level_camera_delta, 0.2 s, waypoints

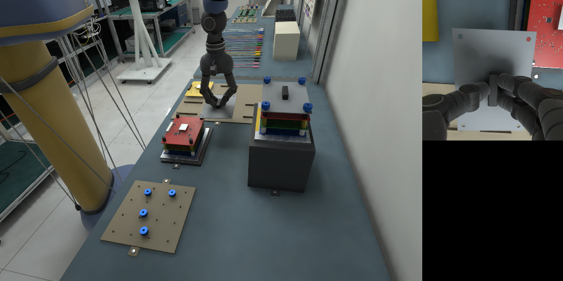R 0 411 750, 1 100 0, -98 1 21, 9, tips 0 -15 176, 15 15 178, -15 16 178. Base. Camera 538, -4 62 78, 100 7 0

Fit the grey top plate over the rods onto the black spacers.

R436501430500500502491t500514494i500488496m500490496 B500500500
